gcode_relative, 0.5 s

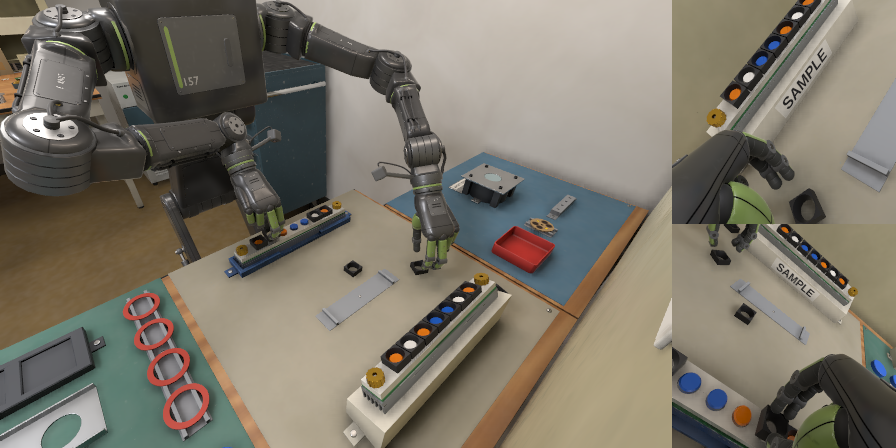R 348 -33 74, -1 0 -100, 100 -1 -1, 19, tips 14 32 123, 23 65 126, 5 67 126, -10 43 56, -22 42 51. L 614 189 45, 1 0 -100, -90 44 -1, 40, tips 15 -19 124, 24 -74 125, 6 -74 125, -10 -40 66, -21 -40 59. Base. Camera 870 -289 520, -60 52 -61, 65 76 1

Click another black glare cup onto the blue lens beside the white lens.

T1 G91 G1 X0.0 Y0.0 Z0.0 A0.0 B0.0 C0.0 S4.2
T1 M100 (thumb) 0.3 0.0 0.9
T1 M100 (middle) 0.3 -1.3 -1.0
T2 G91 G1 X-0.6 Y-0.4 Z-0.1 A0.0 B0.0 C0.0 S40.6
